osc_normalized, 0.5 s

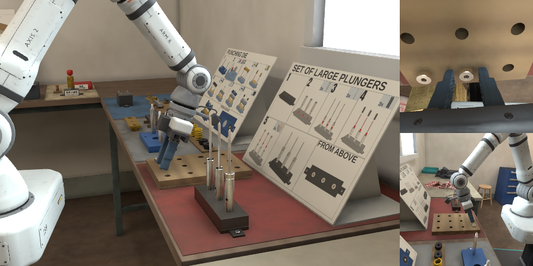R 419 166 32, -37 -7 -93, 19 -98 0, 32. Camera 403 -899 392, 10 96 -26, 99 -11 -2

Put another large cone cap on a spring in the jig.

[-0.001, -0.001, -0.001, 0.000, 0.000, 0.000, 1.00]
